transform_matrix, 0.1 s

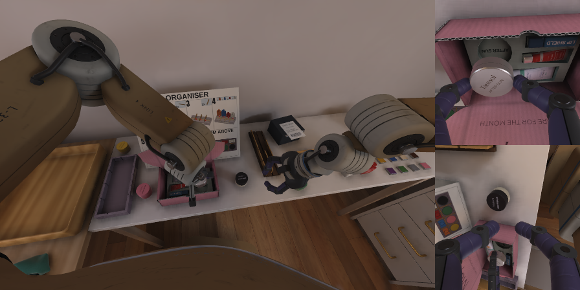R 332 -124 160, 22 33 -92, -94 -18 -29, 18, tips 0 -18 146, 0 17 147. L 334 115 96, 31 10 -95, -27 96 1, 46, tips 0 14 148, 0 -49 147. Base. Head 6 52. Camera 93 7 614, 61 6 -79, 10 -99 0
right matrix: 0.262 -0.939 0.223 0.332 -0.927 -0.181 0.329 -0.124 -0.269 -0.292 -0.918 0.160; gripper: 0.018; thumb: 0.000 -0.018 0.146; index: 0.000 0.017 0.147
left matrix: -0.912 -0.267 0.312 0.334 -0.250 0.964 0.096 0.115 -0.326 0.009 -0.945 0.096; gripper: 0.046; thumb: 0.000 0.014 0.148; index: 0.000 -0.049 0.147
base: 0.000 0.000 0.000
head: 0.104 0.906

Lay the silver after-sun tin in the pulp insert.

right matrix: 0.262 -0.939 0.223 0.332 -0.927 -0.181 0.328 -0.124 -0.268 -0.292 -0.918 0.160
left matrix: -0.915 -0.259 0.309 0.334 -0.235 0.965 0.112 0.114 -0.327 0.030 -0.945 0.068; gripper: 0.031; thumb: 0.000 0.005 0.145; index: 0.000 -0.036 0.146
head: 0.101 0.906
